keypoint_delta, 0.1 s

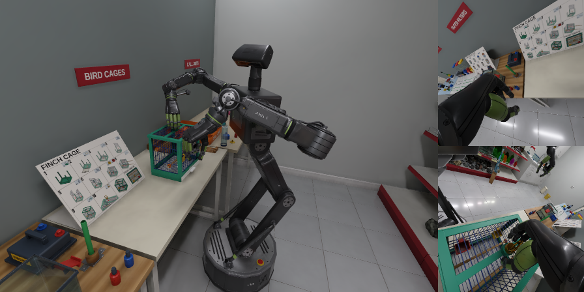R -222 413 1184, 2 100 -1, 30 -1 -95, 47, tips 15 16 124, 22 77 125, 4 78 125, -12 76 122, -29 79 110. L -65 338 659, 1 100 0, 98 -1 22, 10, tips 15 -29 125, 15 -64 126, 6 -43 74, -9 -40 66, -22 -39 60. Base. Camera 691, 2 41 91, 100 -5 0

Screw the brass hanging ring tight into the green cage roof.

R500500500502500496499500505t500501500i500500500m500499500r500502500l501501500 L500500500496500499505500501t500501500i500500500m500500500r500500500l500500500 B500500500
